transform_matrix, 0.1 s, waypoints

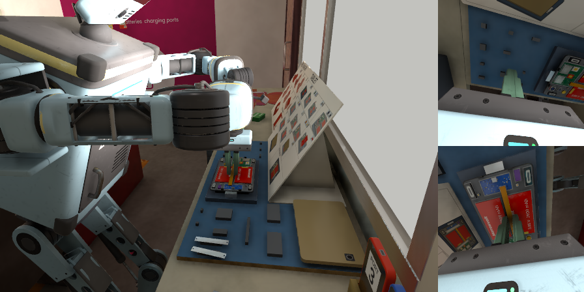R 402 77 56, 0 0 -100, -100 0 0, 9. L 409 301 76, 0 0 -100, 0 -100 0, 0. Base. Camera 491 -656 460, -16 90 -40, 99 15 -4
right matrix: -0.002 -1.000 0.000 0.402 -1.000 0.002 -0.004 0.077 0.004 0.000 -1.000 0.056; gripper: 0.009
left matrix: 1.000 -0.005 0.001 0.409 -0.005 -1.000 0.004 0.301 0.001 -0.004 -1.000 0.076; gripper: 0.000
base: 0.000 0.000 0.000

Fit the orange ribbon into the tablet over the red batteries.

right matrix: -0.002 -1.000 0.000 0.402 -1.000 0.002 -0.003 0.077 0.003 0.000 -1.000 0.054; gripper: 0.013
left matrix: 1.000 0.003 0.001 0.409 0.003 -1.000 0.004 0.301 0.001 -0.004 -1.000 0.075
base: 0.000 0.001 0.000
